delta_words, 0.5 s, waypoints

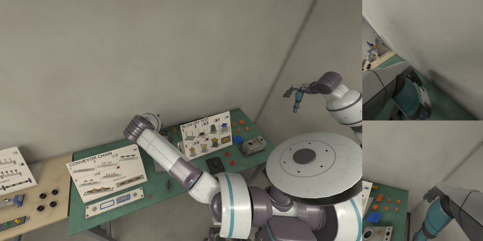R 697 672 793, 0 100 0, 6 0 100, 119, tips 21 -14 152, 30 130 154, 6 130 155. L -291 1131 879, 0 99 14, 100 0 -3, 40, tips 22 -17 153, 21 -100 155, 8 -54 93. Base. Camera 2012, 1 73 68, 100 -1 0

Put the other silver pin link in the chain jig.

R right 1 near 1 tipaway 0 L right 0 close 21t500487499i501513499m500501496 B500501500
